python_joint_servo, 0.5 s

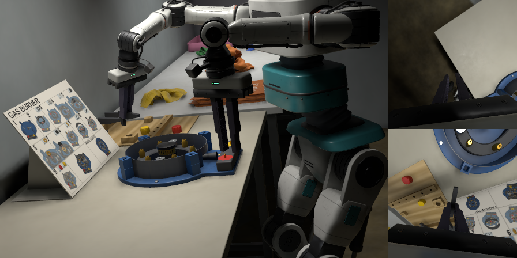R joints 103 37 -108 87 -97 88 -70, 560 -282 135, 16 -29 -94, 88 48 -1, 11. L joints 110 69 -103 96 -83 95 -116, 451 408 178, 0 0 -100, 61 -79 0, 21. Torso joints 345. Base. Camera 867 1586 587, -26 -92 -28, -94 31 -14
right.servo_j([1.804, 0.640, -1.888, 1.511, -1.690, 1.527, -1.218])
right.gripper.move(0.011)
left.servo_j([1.919, 1.199, -1.802, 1.670, -1.440, 1.654, -2.028])
left.gripper.move(0.021)
torso.move(0.345)
base.move(0.000, 0.000, 0.000)

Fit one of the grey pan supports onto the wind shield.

right.servo_j([1.764, 0.398, -1.830, 1.464, -1.604, 1.628, -0.810])
right.gripper.move(0.000)
left.servo_j([1.920, 1.199, -1.801, 1.671, -1.440, 1.655, -2.026])
